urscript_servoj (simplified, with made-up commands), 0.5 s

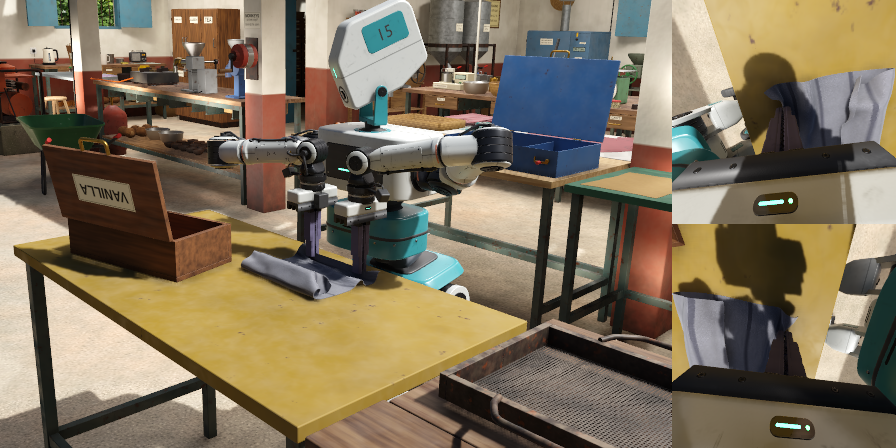R joints 94 11 -82 113 97 -96 19, 310 13 825, -1 0 -100, -99 10 1, 3. L joints 124 50 -114 132 -72 78 161, 322 185 826, 0 0 -100, 100 -10 0, 3. Torso joints 203. Base. Camera 1539 1243 1379, -70 -66 -27, -69 73 2
right: servoj([1.6351, 0.1974, -1.4371, 1.9791, 1.6915, -1.6754, 0.3231])
right: rq_move(250)
left: servoj([2.1625, 0.8704, -1.9873, 2.3101, -1.2598, 1.3672, 2.8026])
left: rq_move(250)
set_torso([0.203])
set_base([0.000, 0.000, 0.0000])

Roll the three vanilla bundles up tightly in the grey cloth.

right: servoj([1.8013, 0.2151, -1.4019, 1.7578, 1.8411, -1.7352, 0.1154])
right: rq_move(247)
left: servoj([2.2398, 0.7787, -1.9102, 2.0224, -1.0920, 1.5126, 2.6211])
left: rq_move(246)
